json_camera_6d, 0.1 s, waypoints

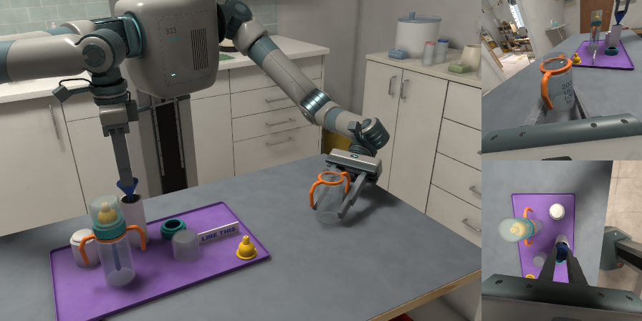R -239 34 863, 5 90 44, -30 -40 87, 24. L 207 112 973, -54 70 -46, -79 -23 57, 57. Base. Camera 563, -4 -90 -43
{"right": {"position": [-0.239, 0.034, 0.863], "rotation": [-0.954, 0.173, -0.245, -0.296, -0.404, 0.865], "gripper": 0.024}, "left": {"position": [0.207, 0.112, 0.973], "rotation": [-0.290, -0.675, -0.678, -0.788, -0.233, 0.570], "gripper": 0.057}, "base": [0.000, 0.000, 0.000]}

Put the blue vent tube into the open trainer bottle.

{"right": {"position": [-0.242, -0.032, 0.831], "rotation": [-0.954, 0.170, -0.248, -0.296, -0.402, 0.866], "gripper": 0.020}, "left": {"position": [0.208, 0.112, 0.973], "rotation": [-0.290, -0.672, -0.681, -0.790, -0.234, 0.567], "gripper": 0.053}, "base": [0.000, 0.000, 0.000]}
